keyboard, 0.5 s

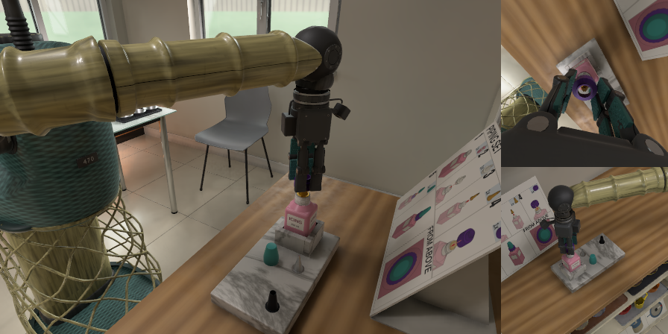R 108 299 540, 1 100 0, 12 0 -99, 38. Camera 488, 0 46 89, 100 0 0

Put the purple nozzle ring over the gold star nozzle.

> a1 f22 x3
